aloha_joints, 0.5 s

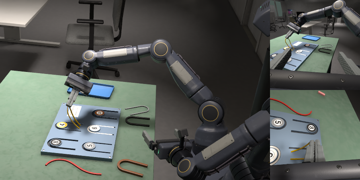R joints 30 45 22 56 20 65 63, 660 -282 128, 40 70 -59, 90 -18 40, 1. L joints 7 4 -5 131 74 73 37, 349 69 217, 21 -97 -7, -97 -20 -10, 110. Torso joints 387. Camera 659 1161 989, -16 -86 -48, -99 14 8
[0.122, 0.074, -0.082, 2.284, 1.295, 1.268, 0.651, 1.00, 0.520, 0.782, 0.379, 0.980, 0.352, 1.141, 1.105, 0.01, 0.387]

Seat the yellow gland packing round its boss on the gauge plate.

[0.122, 0.074, -0.082, 2.284, 1.294, 1.269, 0.651, 1.00, 0.438, 1.079, 0.323, 0.546, 0.307, 1.315, 1.177, 0.00, 0.387]
